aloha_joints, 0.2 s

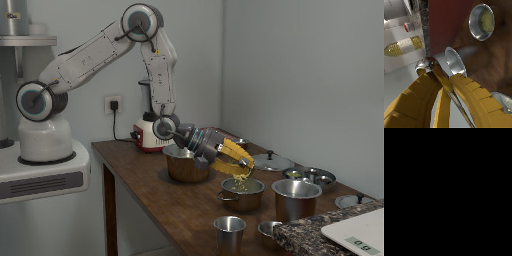R joints 32 49 127 -61 -89, 529 -297 186, 77 -49 -42, -34 23 -91, 1. Torso joints 513. Camera -50 -1128 542, 43 87 -25, 90 -44 1
[0.564, 0.847, 2.212, -1.059, -1.556, 0.01, 0.513]

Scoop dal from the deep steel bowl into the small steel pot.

[0.578, 0.914, 2.245, -1.168, -1.436, 0.00, 0.513]
